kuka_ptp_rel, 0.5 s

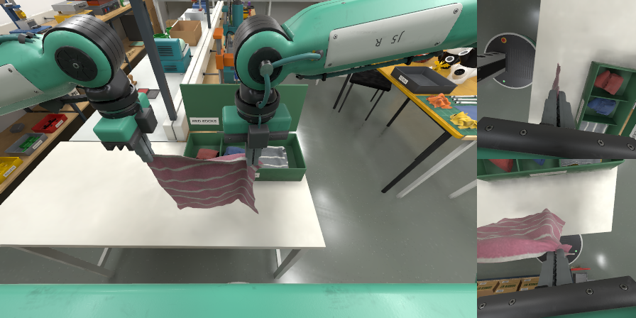R joints 123 24 -98 122 -62 80 88, 392 -29 339, 0 -1 -100, 8 -100 1, 2. L joints 99 52 -74 130 109 -103 -9, 405 201 337, 1 0 -100, 100 -1 1, 2. Torso joints 697. Base. Head 0 49. Camera 133 1 635, 66 0 -75, 0 -100 0

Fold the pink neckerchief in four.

R: PTP_REL {A1 0.06, A2 -0.02, A3 -0.06, A4 -0.09, A5 0.11, A6 0.04, A7 0.43}
R: GRIP(5.5)
L: GRIP(0.0)
